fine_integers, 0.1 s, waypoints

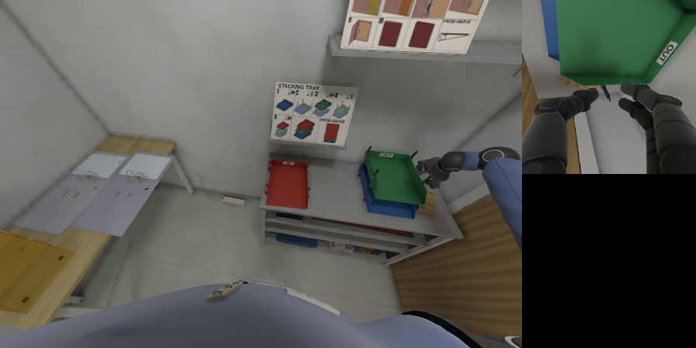R 806 -748 274, 45 -35 -82, 89 22 39, 35, tips 0 -29 177, 15 29 178, -15 28 178. Base. Camera 132 -2 977, 62 10 -78, 15 -99 -1
80591,-74823,27401,16589,19197,399,3536,0,-2950,17694,1517,2856,17843,-1517,2817,17836,0,0,0

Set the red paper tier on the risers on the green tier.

80655,-74868,27269,16595,19194,393,3554,0,-2962,17692,1517,2868,17838,-1517,2873,17865,-828,2424,-13
